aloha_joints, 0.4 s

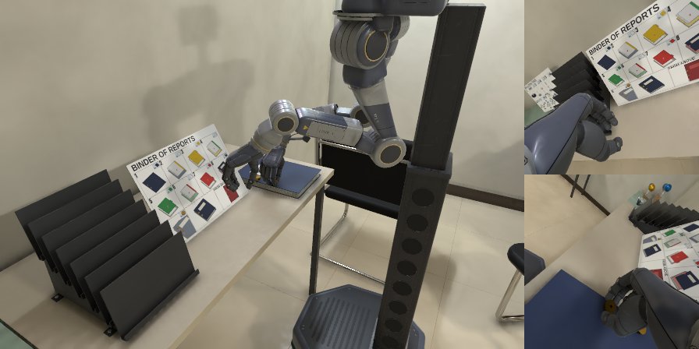R joints 12 13 -20 60 44 -70 -93, 412 -83 43, 0 0 -100, 9 100 0, 18, tips 15 30 124, 21 62 125, 4 63 125, -13 59 121, -28 61 110. L joints 55 -20 -21 125 6 -72 -22, 344 301 241, 0 0 -100, -97 -26 0, 20, tips 15 -29 124, 21 -64 126, 4 -64 125, -12 -65 122, -28 -67 109. Torso joints 759. Base. Camera -96 1077 739, 39 -80 -47, -90 -44 -1
[0.953, -0.353, -0.369, 2.190, 0.105, -1.255, -0.382, 0.21, 0.015, -0.029, 0.124, 0.021, -0.064, 0.126, 0.004, -0.064, 0.125, -0.012, -0.065, 0.122, -0.028, -0.067, 0.109, 0.218, 0.220, -0.346, 1.055, 0.761, -1.215, -1.616, 0.18, 0.015, 0.030, 0.124, 0.021, 0.062, 0.125, 0.004, 0.063, 0.125, -0.013, 0.059, 0.121, -0.028, 0.061, 0.110, 0.759, 0.000, 0.000, 0.000]

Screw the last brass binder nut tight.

[0.953, -0.351, -0.371, 2.189, 0.104, -1.255, -0.380, 0.20, 0.015, -0.030, 0.124, 0.021, -0.065, 0.126, 0.004, -0.064, 0.125, -0.013, -0.065, 0.122, -0.028, -0.067, 0.109, 0.178, -0.040, -0.324, 1.308, 0.474, -0.775, -0.850, 0.02, 0.017, 0.045, 0.120, 0.020, 0.056, 0.123, 0.005, 0.059, 0.124, -0.013, 0.059, 0.121, -0.028, 0.061, 0.110, 0.759, 0.000, 0.000, 0.000]
